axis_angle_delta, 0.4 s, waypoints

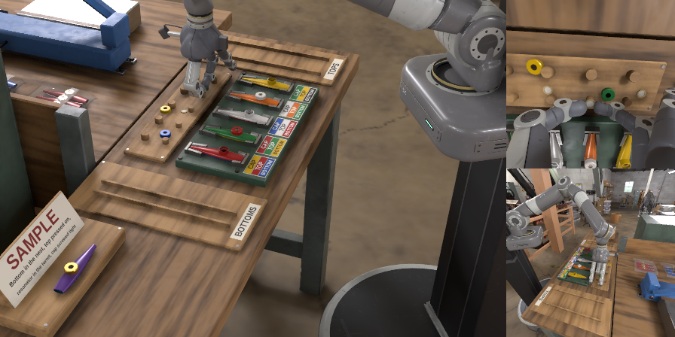R 530 -364 13, -1 -1 -100, -55 -83 2, 10, tips 0 -18 158, 30 123 159, 0 15 160, -30 117 164. Base. Camera 790 1213 976, -19 -78 -60, -97 23 1

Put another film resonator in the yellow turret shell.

position: -3.2 0.2 4.2; rotation: -0.01 0.00 1.00 19.6; gripper: 0.7; thumb: 0.0 0.1 -0.1; index: 0.0 0.0 0.0; middle: 0.0 -0.2 -0.1; ring: 0.0 0.5 -0.5
base: 0.0 0.0 0.0
